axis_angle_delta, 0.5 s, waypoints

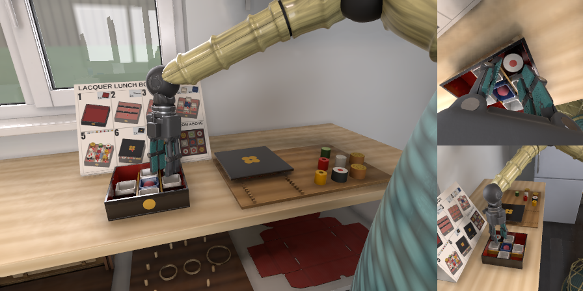R 670 321 54, -10 7 -99, -60 -80 0, 43. Base. Camera 29 233 356, 93 -10 -36, -11 -99 -3

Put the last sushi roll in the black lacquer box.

position: -0.3 -2.2 4.6; rotation: -0.38 -0.10 -0.92 1.9; gripper: 5.0
